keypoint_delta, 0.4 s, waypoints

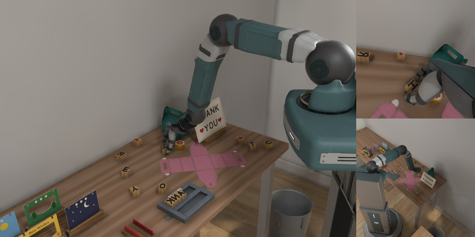R -75 784 1305, -35 93 -10, -29 -1 96, 28, tips 15 17 124, 15 77 126, 6 44 74. Base. Camera 811, -1 45 89, 100 3 0

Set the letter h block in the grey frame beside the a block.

R523511496448478516467479501t500506500i500494500m499500499 B500500500
